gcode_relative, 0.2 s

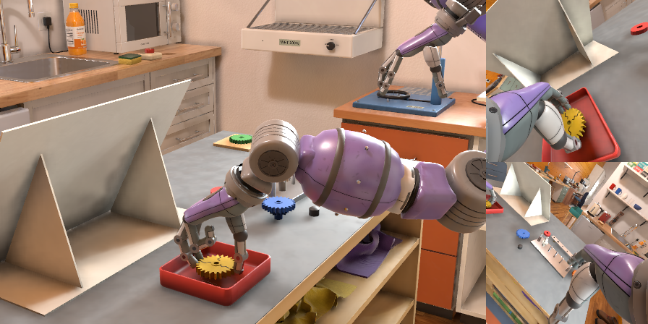R 353 38 215, 0 0 -100, 100 0 0, 96, tips 15 -12 123, 21 106 124, 4 106 125, -13 107 122. L 596 537 31, 0 1 -100, -100 9 0, 57, tips 16 -8 124, 24 -79 125, 6 -79 125, -10 -43 55. Base. Camera 255 1384 489, 31 -90 -31, -95 -32 -1

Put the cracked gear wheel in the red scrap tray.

T2 G91 G1 X0.5 Y-0.1 Z-6.5 A0.0 B0.0 C0.0 S41.6
T2 M100 (thumb) -1.4 -0.8 -0.2
